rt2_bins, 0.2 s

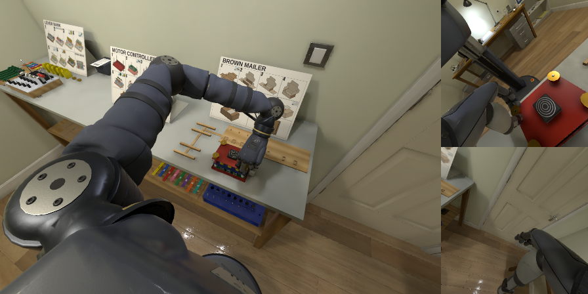R 358 -451 332, 0 0 -100, 100 0 0, 96, tips 15 -12 123, 21 106 124, 4 106 125, -13 107 122, -28 104 102. L 434 190 91, 3 -1 -100, 100 7 3, 15, tips 16 -32 124, 24 -61 125, 6 -64 125, -10 -43 56, -22 -42 51. Base. Head 38 50. Camera 111 48 612, 50 40 -77, 62 -78 0

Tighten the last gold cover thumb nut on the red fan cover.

0 128 128 128 128 128 128 0 128 128 128 128 128 128 128 128 128 128 128 128 128 128 128 128 128 128 128 126 47 254 128 128 128 128 128 128 128 128 128 128 128 128 128 128 128 128 128 128 128 128
